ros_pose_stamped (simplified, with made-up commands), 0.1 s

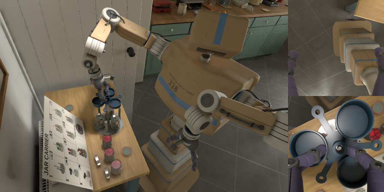R 358 -289 229, -21 22 -95, 70 72 1, 28, tips 0 -23 145, 0 21 146. L 295 195 273, 0 0 -100, -1 -100 0, 126, tips 0 75 146, 0 -74 147. Base. Camera 699 348 955, -50 -51 -70, -78 62 10
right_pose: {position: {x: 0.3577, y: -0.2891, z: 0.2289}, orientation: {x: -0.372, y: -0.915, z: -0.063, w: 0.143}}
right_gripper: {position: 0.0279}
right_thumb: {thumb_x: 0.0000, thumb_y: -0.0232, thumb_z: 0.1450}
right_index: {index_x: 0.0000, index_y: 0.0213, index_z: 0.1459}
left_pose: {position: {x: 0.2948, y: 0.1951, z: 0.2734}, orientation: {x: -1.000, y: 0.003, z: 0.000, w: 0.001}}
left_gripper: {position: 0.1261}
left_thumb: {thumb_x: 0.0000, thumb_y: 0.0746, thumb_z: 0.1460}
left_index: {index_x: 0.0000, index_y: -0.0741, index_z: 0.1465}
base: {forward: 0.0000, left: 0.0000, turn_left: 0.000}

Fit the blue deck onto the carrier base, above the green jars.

right_pose: {position: {x: 0.3573, y: -0.2888, z: 0.1954}, orientation: {x: -0.371, y: -0.915, z: -0.065, w: 0.142}}
right_gripper: {position: 0.0129}
right_thumb: {thumb_x: 0.0000, thumb_y: -0.0030, thumb_z: 0.1370}
right_index: {index_x: 0.0000, index_y: -0.0081, index_z: 0.1325}
left_pose: {position: {x: 0.2948, y: 0.1952, z: 0.2734}, orientation: {x: -1.000, y: 0.003, z: 0.000, w: 0.001}}
